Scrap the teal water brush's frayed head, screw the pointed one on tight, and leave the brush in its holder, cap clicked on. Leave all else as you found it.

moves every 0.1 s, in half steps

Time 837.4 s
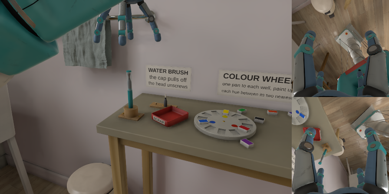C520 R490504376500600501400500505126t500427623i572500623m500572623r428500623e524466312 L407510381500600500600500496126t500573623i573500623m500427623r427500623e335468379

R500498498 L500498498
B502500496
B509500486
R500498500 B517499471
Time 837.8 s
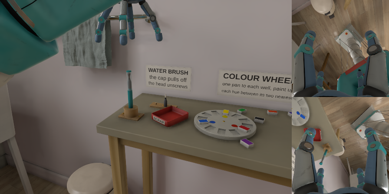C520 R492504375500600501400500507126t500427623i572500623m500572623r428500623e524466312 L409510383500600500600500493126t500573623i573500623m500427623r427500623e336468381

B525499456
R502498500 B533497445
R502498500 L502498500 B539496438
R502500500 B542495435
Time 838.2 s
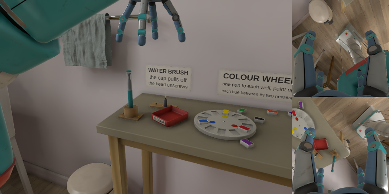C520 R506504369500600501403500525126t500427623i572500623m500572623r428500623e525466302 L425510392500600500597500475126t500573623i573500623m500427623r427500623e351468402

L502498500 B544493437
B545491442
B543490450
B539488455
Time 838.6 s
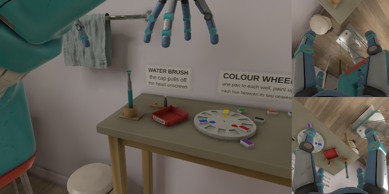C520 R520505360500600500412500547126t500427623i572500623m500572623r428500623e524466290 L448510401500600499589500454126t500573623i573500623m500427623r427500623e378468426

B533487465
R498496496 B527485478
B519484491
R498496502 L496496500 B511483504
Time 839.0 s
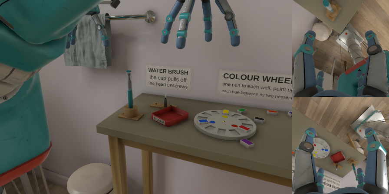C520 R527505355500600500418500557126t500427623i572500623m500572623r428500623e522466283 L460510405500600499583500444126t500573623i573500623m500427623r427500623e396468439

R496496498 L494496496
hold
hold
R500498496 L502498498
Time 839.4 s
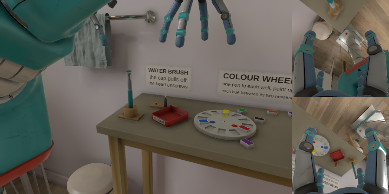C520 R527504359500600500416500554126t500427623i572500623m500572623r428500623e524466288 L457510406500600500585500447126t500573623i573500623m500427623r427500623e393468439

L500498500
hold
hold
hold
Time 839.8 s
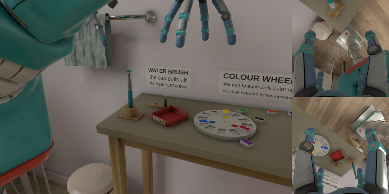C520 R527504359500600500416500554126t500427623i572500623m500572623r428500623e524466287 L457510406500600500584500446126t500573623i573500623m500427623r427500623e394468439

hold
L498496498
R498498502t500507500i493500500m500493500r507500500 L498500500500500496500t500492500i492500500m500508500r508500500 B500500500
R494498510500504500500t500512500i488500500m500488500r512500500 L498506502500502490500t500488500i488500500m500512500r512500500
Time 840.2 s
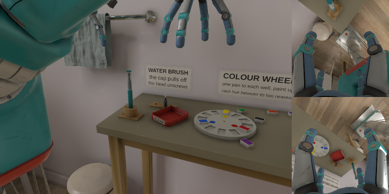C520 R526505358500600500416500555123t500431624i568500624m500568624r432500624e524466287 L457511405502600500584498446123t500568624i568500624m500432624r432500624e393468439

R485498515500508500500t500511500i489500500m500489500r511500500 L496514504503502484500t500489500i489500500m500511500r511500500
R481500529500508500500t500509499i490500499m500490499r510500499 L495520512503502474500t500491499i489500499m500511499r511500499
R478502541500512500500t500506500i490500500m500490500r510500500 L495528516501504468500t500494500i489500500m500511500r511500500
R472500549500516500500t500505500i489500500m500489500r511500500 L495530516502504464500t500495500i489500500m500511500r511500500
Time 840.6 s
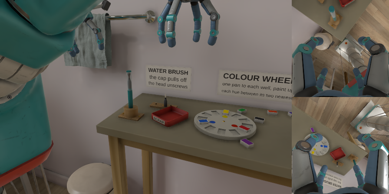C520 R522505366500600500421500561098t500443623i555500623m500555623r445500623e523462292 L457516408522598501581482443097t500557623i554500623m500446623r446500623e387471447

R468500551500518500500t500505500i488500500m500488500r512500500 L493530514504504462500t500495500i488500500m500512500r512500500
R467502555500518500500t500506500i489500500m500489500r511500500 L493530512504504462500t500494500i488500500m500512500r512500500
R465502556500518500500t500508500i489500500m500489500r511500500e487464555 L495532514502506462500t500492500i488500500m500512500r512500500
R465502554502518500500t500508500i488500500m500488500r512500500e483466555 L497532514502506462500t500491500i488500500m500512500r512500500
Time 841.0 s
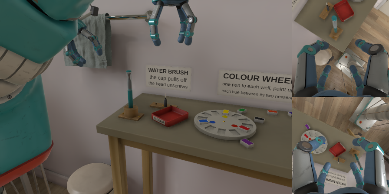C520 R515506378500600500430500572077t500451623i542500623m500542623r458500623e521454304 L457523411549587502570462440076t500549623i540500623m500460623r460500623e376477456

R465500554502520500500t500509500i488500500m500488500r512500500 L495532514504504464500t500491500i490500500m500510500r510500500
R467502555500520500500t500508500i488500500m500488500r512500500 L495532514504504464500t500492500i495500500m500505500r505500500
R467502555500518500500t500512500i494500500m500494500r506500500 L495530514504506462500t500488500i496500500m500504500r504500500
R465502556500518500500t500512500i495500500m500495500r505500500 L495532514504506462500t500497500i494500499m500506499r506500499
